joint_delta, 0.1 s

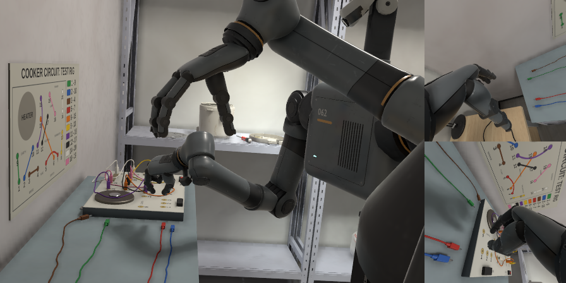R joints 1 12 -15 120 -44 -102 27, 453 -352 108, -17 -52 -84, 82 -55 17, 6, tips 17 31 123, 25 63 125, 6 44 75, -13 40 66. L joints 64 71 -31 124 71 -97 60, 547 184 372, 0 0 -100, -100 0 0, 96, tips 17 13 122, 29 -106 123, 6 -107 125, -18 -107 121. Torso joints 689. Base. Camera 769 811 468, -37 -91 -17, -93 36 8

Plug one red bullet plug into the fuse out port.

R473491451464481516562499t499501500i500500500m500500499r500500500 L500500500500500500500500 B500500500
